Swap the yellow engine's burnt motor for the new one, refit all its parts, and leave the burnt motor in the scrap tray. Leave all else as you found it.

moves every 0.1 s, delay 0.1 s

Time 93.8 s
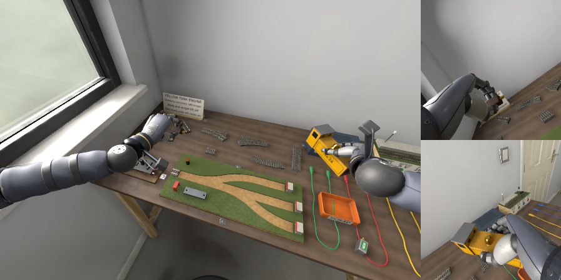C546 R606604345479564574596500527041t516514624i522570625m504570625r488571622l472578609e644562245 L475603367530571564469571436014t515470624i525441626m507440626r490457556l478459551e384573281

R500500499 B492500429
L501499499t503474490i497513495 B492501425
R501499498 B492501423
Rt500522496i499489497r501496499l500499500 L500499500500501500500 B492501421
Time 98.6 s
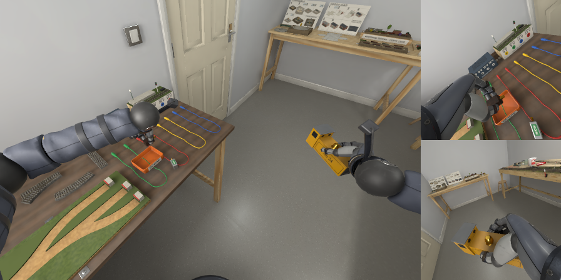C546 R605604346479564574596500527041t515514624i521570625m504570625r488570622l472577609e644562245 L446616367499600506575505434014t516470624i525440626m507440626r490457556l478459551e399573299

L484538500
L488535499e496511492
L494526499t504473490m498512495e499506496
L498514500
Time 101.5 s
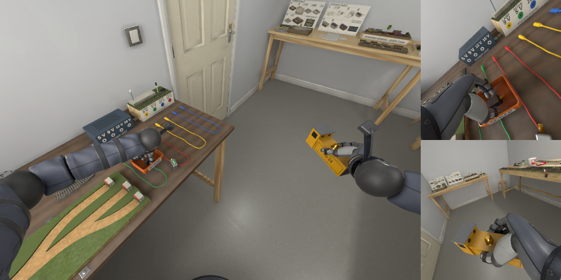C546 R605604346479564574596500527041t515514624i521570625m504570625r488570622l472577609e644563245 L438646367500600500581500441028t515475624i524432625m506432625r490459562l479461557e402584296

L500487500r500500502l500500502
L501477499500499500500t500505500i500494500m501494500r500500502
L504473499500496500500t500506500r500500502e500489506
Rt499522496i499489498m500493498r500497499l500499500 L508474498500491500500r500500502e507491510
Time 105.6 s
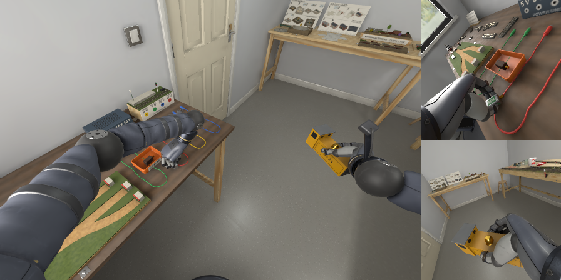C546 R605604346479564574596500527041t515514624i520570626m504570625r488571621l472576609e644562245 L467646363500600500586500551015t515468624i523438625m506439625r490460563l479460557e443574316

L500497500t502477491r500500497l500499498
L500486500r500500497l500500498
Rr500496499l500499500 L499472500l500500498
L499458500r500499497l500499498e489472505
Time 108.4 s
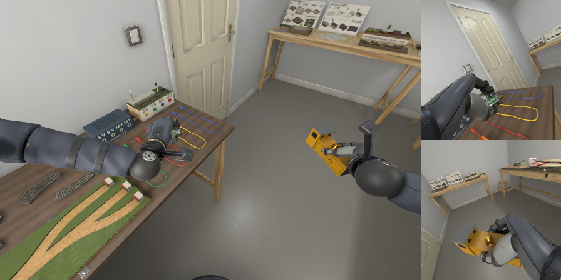C546 R605604346479564574596500527041t515514624i521570625m504570625r488571622l472574609e644562245 L474605366515575564503565424014t515468624i524439625m507439625r490458556l478458551e400548302

L501495502507525507500e474507475
L500497502506520505500e482500482
L500499501504513504500
L500498502502506502500
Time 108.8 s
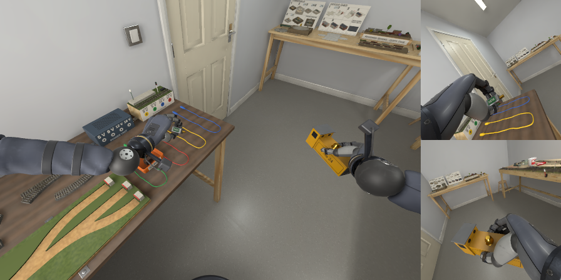C546 R605603346479564574596500527041t515514624i521570625m504570625r488571622l472574609e644562246 L475603366529571564472570435014t515468624i524439625m507439625r490458556l478458551e389550292

hold
hold
hold
Lt501478491r500499500 B500500501
B501500506
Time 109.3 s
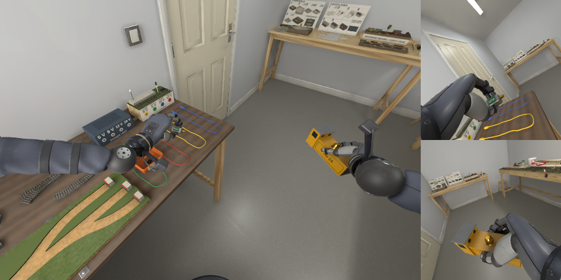C546 R605603346479564574596500527041t515514624i521570625m504570625r488571622l472574609e644562245 L475602366530571564469571436014t515468624i524439625m507439625r490458556l478458551e387550291

B502500513
B502500521
L498500500 B503500528
R498499500 B504500534
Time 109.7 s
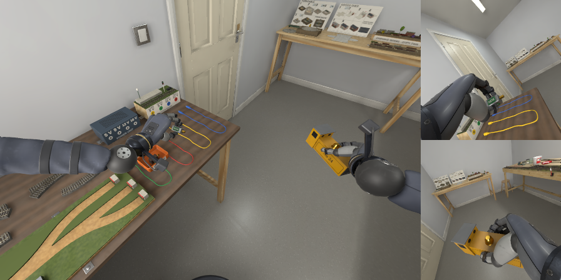C546 R605604346479564574596500527041t515514624i521570625m504570625r488571622l472574609e644562244 L475602366530571564469571436014t515468623i524439625m507439625r490457556l478458551e388550292

B505500540
B505500545
R500500501 B506500551
B507500556
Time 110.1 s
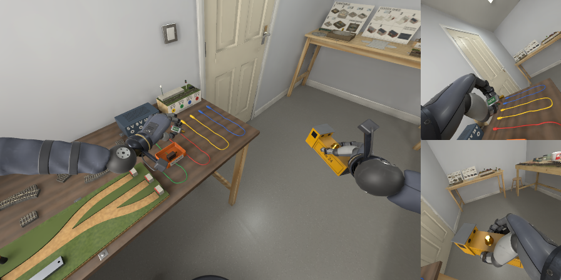C546 R605604346479564574596500527041t515514624i521570625m504570625r488571622l472574609e644563243 L475602366530571564469571436014t515468623i524439625m507439625r490457556l478458551e388550293

L499500499 B507500562
B507501566
B508501570
R499499499 B509501572
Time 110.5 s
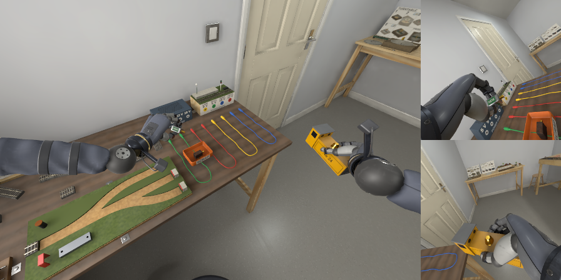C546 R605604346479564574596500527041t515514624i521570625m504570625r488571622l472574609e644563241 L475602366530571564470571436014t515468623i524439625m507439625r490457556l478458551e389550293

L499500500 B509501575
R499500500 B509501578
B509501580
R499499500 B510501581
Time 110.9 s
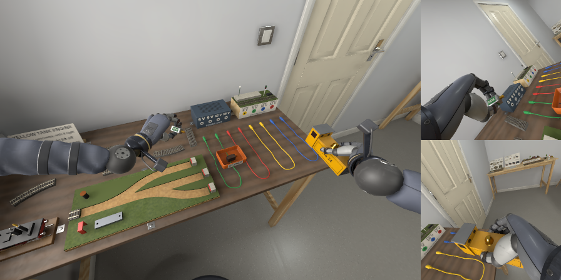C546 R605604346479564574596500527041t515514624i521570625m504570625r488571622l472574609e644563241 L475602366530571564469571436014t515468623i524439625m507439625r490457556l478458551e389550293

B510501582
Lt502478492m498513494 B510501582
B509501582
B509501581
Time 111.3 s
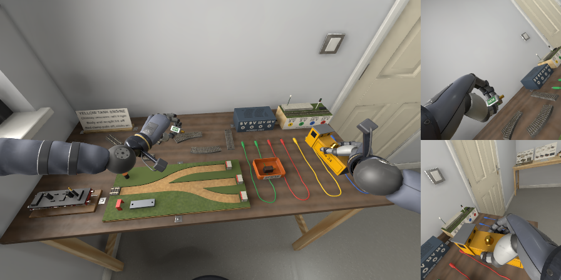C546 R605604346479564574596500527041t515514624i521570625m504570625r488571622l472574609e644564241 L475602366530571564469571436014t515468624i524439625m506439625r490457556l478458551e389550293

B509501579
B509501576
B509501574
B508501571
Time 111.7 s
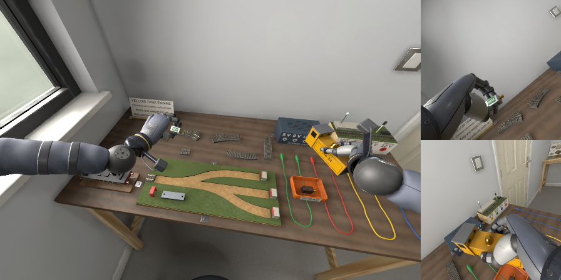C546 R605604346479564574596500527041t515514624i521570625m504570625r488571622l472574609e645564241 L475602366530571564470571436014t515468624i523439625m505439625r490457556l478458551e389550293

B508501567
R500499498 L500499499 B507501562
B507501558
B506501553
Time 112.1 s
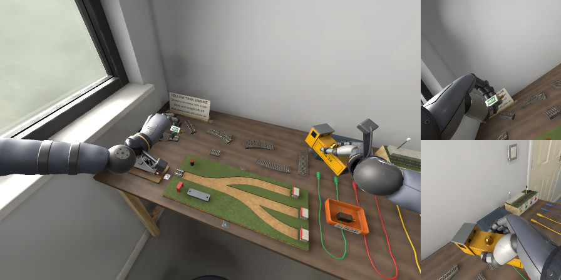C546 R605604346479564574596500527041t515514624i521570625m504570625r488571622l472574609e645563242 L475602366530571564470571436014t515468624i523439625m505439625r490457556l478458551e389550292

B505501548
B504501541
R501499499 L501499499 B504501536
B504501530
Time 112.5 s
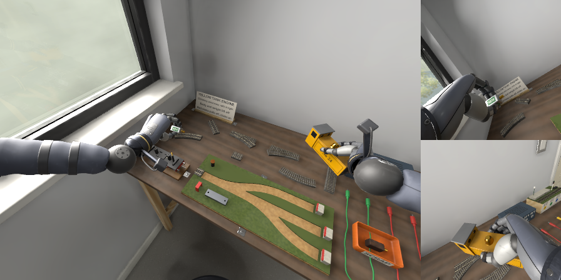C546 R605604346479564574596500527041t515514624i521570625m504570625r488571622l472574609e644563244 L475602366530571564470571436014t515468624i523439625m505439625r490457556l478458551e388550292

R501500499 L501500500 B503501523
B502501516
R501500498 L501499500 B501501509
L501499499
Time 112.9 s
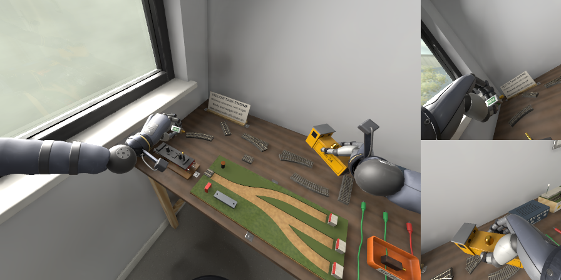C546 R605604346479564574596500527041t515514624i521570625m504570625r488571622l472574609e644563245 L475602366530571564470571436014t515468624i523439625m505439625r490457556l478458551e388550291

hold
R500499500 Lt501478492i498512495
hold
hold
